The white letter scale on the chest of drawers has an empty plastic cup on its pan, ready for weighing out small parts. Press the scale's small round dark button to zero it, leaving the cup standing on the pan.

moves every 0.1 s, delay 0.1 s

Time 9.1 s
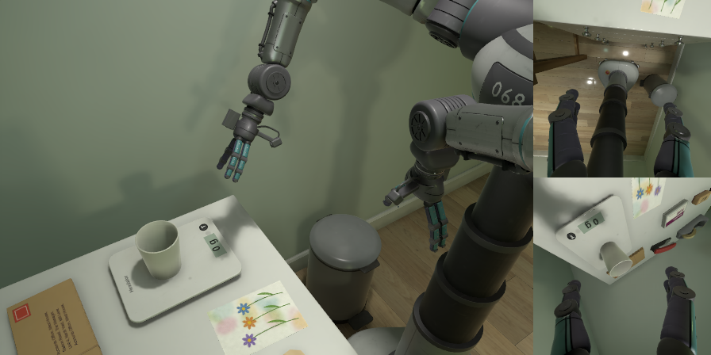C541 R483618391455571446530455416083t500450596i508549597m492549597e526545441 L554612353500600500450500586083t500550596i508451597m492451597e572544307

hold
hold
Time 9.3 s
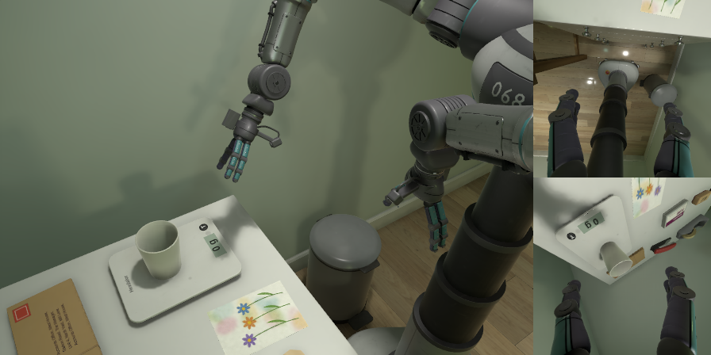C541 R483618391455571446530455416083t500450596i508549597m492549597e526545441 L554612353500600500450500586083t500550596i508451597m492451597e572544307

done
